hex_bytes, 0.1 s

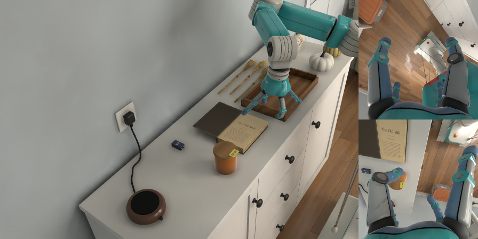R 223 708 891, -7 100 2, 29 4 -96, 70, tips 0 -47 123, 95 0 110, 0 37 117, -95 0 110. L 471 582 670, 0 100 0, -78 0 63, 126, tips 0 73 123, 73 0 123, 0 -73 123, -73 0 123. Camera 934, -6 63 78, 100 9 0

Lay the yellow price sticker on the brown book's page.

79F80C86381D7F38D392480081F7E5800800800800800800800800800800800800800800800000800800800800800800800800800800800800
